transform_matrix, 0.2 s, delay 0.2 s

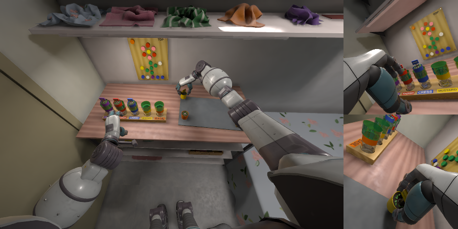R 832 -222 84, 0 -1 -100, 28 96 -1, 45, tips 21 24 153, 34 90 154, 9 91 154. L 514 217 193, 56 0 -83, -80 -26 -54, 80, tips 21 -8 153, 33 -107 154, 9 -108 155. Base. Head -8 53. Camera 122 -12 746, 60 -9 -80, -15 -99 0
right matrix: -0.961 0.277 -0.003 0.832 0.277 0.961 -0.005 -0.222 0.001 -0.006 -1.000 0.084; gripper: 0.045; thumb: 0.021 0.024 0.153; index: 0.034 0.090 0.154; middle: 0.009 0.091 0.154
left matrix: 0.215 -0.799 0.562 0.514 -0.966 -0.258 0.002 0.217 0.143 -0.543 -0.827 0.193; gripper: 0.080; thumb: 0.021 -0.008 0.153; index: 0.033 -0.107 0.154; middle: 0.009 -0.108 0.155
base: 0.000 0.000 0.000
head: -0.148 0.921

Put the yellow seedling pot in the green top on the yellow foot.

right matrix: -0.870 0.493 -0.005 0.837 0.493 0.870 0.001 -0.124 0.004 -0.002 -1.000 0.134; gripper: 0.031; thumb: 0.022 0.033 0.152; index: 0.033 0.085 0.154; middle: 0.009 0.086 0.153
left matrix: 0.215 -0.799 0.561 0.513 -0.966 -0.258 0.002 0.217 0.143 -0.543 -0.828 0.193
